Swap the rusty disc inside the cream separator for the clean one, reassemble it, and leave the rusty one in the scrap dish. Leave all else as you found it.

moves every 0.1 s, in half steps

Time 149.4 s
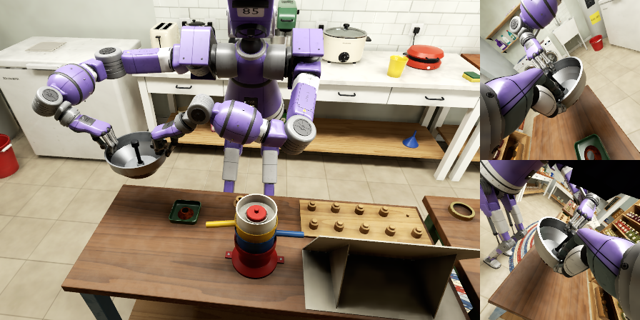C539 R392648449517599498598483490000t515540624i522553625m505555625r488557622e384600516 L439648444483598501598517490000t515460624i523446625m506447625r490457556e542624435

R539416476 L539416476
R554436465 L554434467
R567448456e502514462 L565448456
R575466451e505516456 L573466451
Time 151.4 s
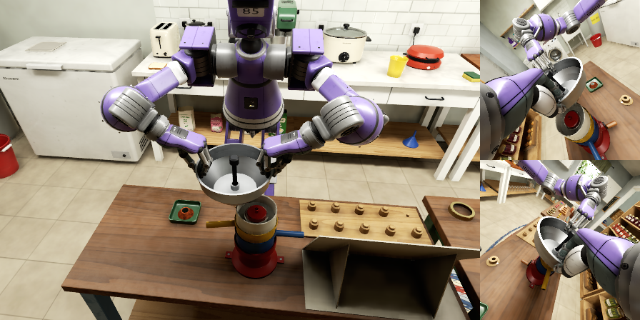C539 R475625396517599499598483490000t516539624i522553625m505554625r488557622e415611456 L521625392482598502598518490000t515460624i523446625m506447625r490457556e592614438

R573500453 L575502453
R552510467 L552512465
R527522482 L527526480
R510516493 L509522491
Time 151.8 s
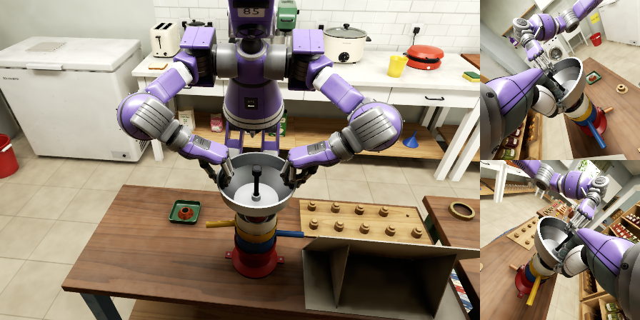C539 R487628389517599499598483490000t516539624i522553625m505554625r488557622e425611450 L533627384482598502598518490000t515460624i523446625m506447625r490457556e593612438

hold
R500500500
hold
hold
hold
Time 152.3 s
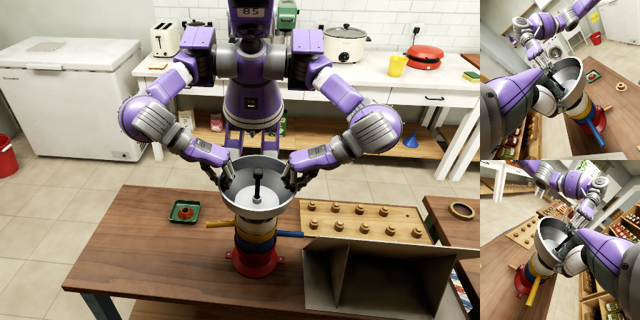C539 R487629389517599498598483490000t516539624i522553625m505554625r488557622e425611450 L534628384483598502598517490000t515460624i523446625m507447625r490457556e593613438

R500506502 L500508502
R500514502 L500514502
R500516502 L500516502i499508497m499510494
R500514500 L500516502
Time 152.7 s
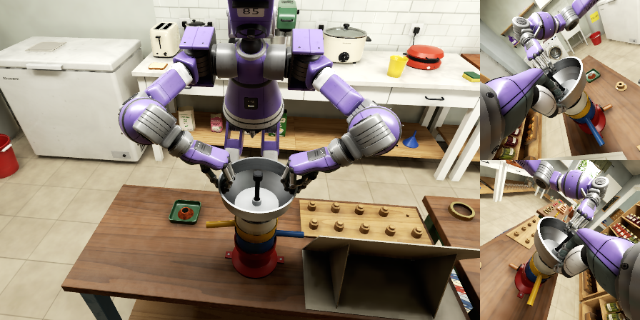C539 R487631389517599498598483490000t516539624i522553625m505554625r488557622e425613450 L534631384483598501598517490000t515460624i523446625m507447625r490457556e594614439

R500516500 L500516502
R500514500 L500512500
L500508500
R500500500
